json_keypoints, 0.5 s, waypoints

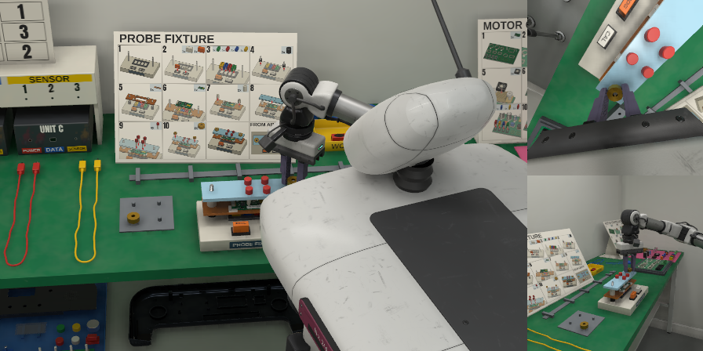R 681 -64 110, 0 0 -100, 80 60 0, 25. Camera -642 568 1205, 74 -32 -60, -37 -93 3
{"arm": {"points": [681.0, -63.8, 229.6, 663.3, -77.2, 109.6, 699.1, -50.7, 109.6]}}

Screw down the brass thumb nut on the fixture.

{"arm": {"points": [681.1, -63.6, 229.5, 661.4, -70.5, 109.5, 701.0, -57.1, 109.6]}}
